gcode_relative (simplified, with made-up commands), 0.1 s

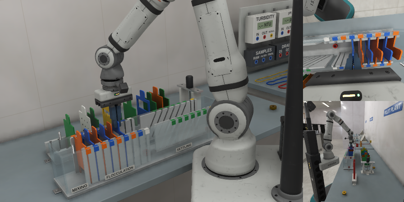R 415 -95 964, 1 0 -100, 76 65 1, 3. Base. Camera 138 931 1422, 14 -93 -35, -99 -13 -7

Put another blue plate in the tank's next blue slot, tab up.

G91 G1 X0.0 Y0.0 Z0.0 A0.0 B0.0 C0.0 S14.0
